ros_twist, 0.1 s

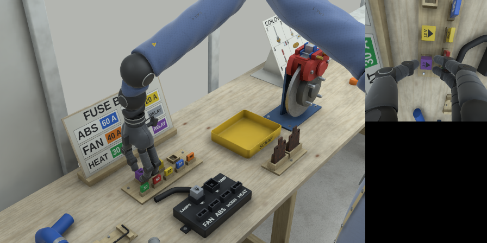R 776 -29 834, 0 0 -100, -98 22 0, 33, tips 0 -28 177, 15 27 178, -15 27 178. Camera 115 756 1688, 45 -70 -56, -85 -52 -3

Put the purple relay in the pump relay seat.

twist: {linear: {x: -0.008, y: -0.001, z: -0.010}, angular: {x: 0.00, y: 0.00, z: 0.00}}
gripper: {position: 0.023}
thumb: {thumb_x: 0.000, thumb_y: 0.000, thumb_z: 0.000}
index: {index_x: 0.000, index_y: 0.000, index_z: 0.000}
middle: {middle_x: 0.000, middle_y: 0.000, middle_z: 0.000}
